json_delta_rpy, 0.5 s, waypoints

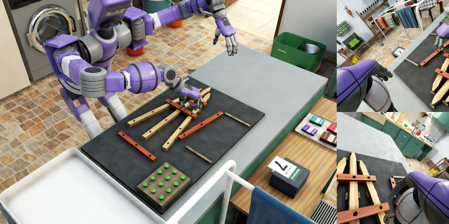R 532 89 85, 0 1 -100, 65 76 1, 32, tips 15 23 124, 24 70 125, 7 70 126, -10 40 66. L 472 387 229, 0 0 -100, -97 25 0, 96, tips 15 12 123, 21 -106 124, 4 -106 125, -13 -107 122. Base. Camera 1214 -783 1007, -52 55 -65, 73 68 0

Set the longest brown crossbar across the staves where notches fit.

{"right": {"position": {"x": 45.1, "y": -18.6, "z": 0.2}, "rotation": {"roll": -0.6, "pitch": 0.2, "yaw": -34.6}, "thumb": {"thumb_x": 0.2, "thumb_y": -0.5, "thumb_z": 0.0}, "index": {"index_x": -0.1, "index_y": -0.4, "index_z": 0.0}, "middle": {"middle_x": 0.0, "middle_y": 0.1, "middle_z": 0.0}, "ring": {"ring_x": 0.1, "ring_y": 0.1, "ring_z": -0.5}}, "left": {"position": {"x": 0.1, "y": -0.3, "z": 0.2}}}
